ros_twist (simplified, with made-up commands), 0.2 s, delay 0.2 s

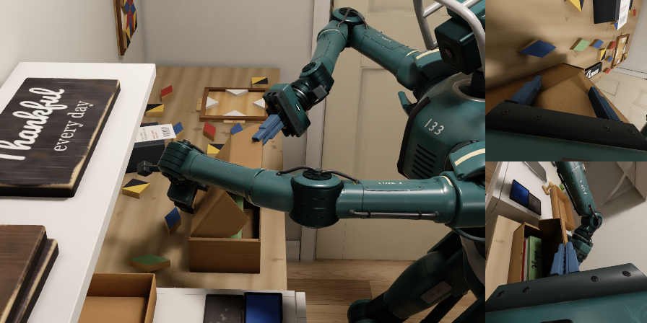R 451 -30 237, 59 74 -31, 47 0 88, 2. L 588 -35 108, -10 -67 -74, -31 -68 66, 90. Base. Camera 454 1275 978, 2 -85 -52, -100 -3 0

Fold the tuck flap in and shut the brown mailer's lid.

right_twist: {linear: {x: -0.016, y: 0.009, z: -0.031}, angular: {x: 0.00, y: -0.51, z: 0.01}}
right_gripper: {position: 0.000}
left_twist: {linear: {x: 0.000, y: 0.000, z: 0.000}, angular: {x: 0.00, y: 0.00, z: 0.00}}
left_gripper: {position: 0.090}
cmd_vel: {linear: {x: 0.000, y: 0.000}, angular: {z: 0.00}}
